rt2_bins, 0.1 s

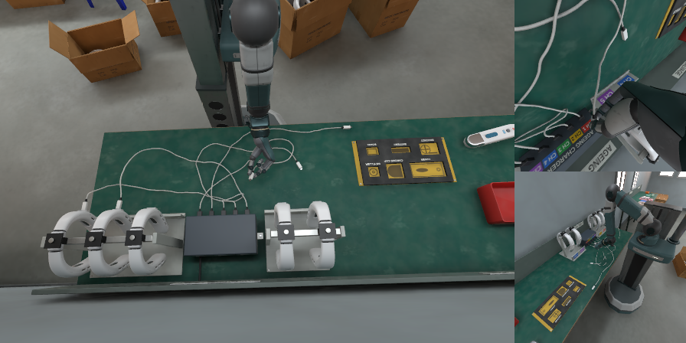R 68 -451 103, -52 -77 -38, 82 -31 -49, 0, tips 16 36 124, 16 56 126, 7 45 63. Base. Camera 118 -753 989, -4 33 -94, 100 2 -3

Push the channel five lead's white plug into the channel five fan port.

0 126 128 129 129 140 136 255 128 128 128 128 128 128 128 128 128 128 128 128
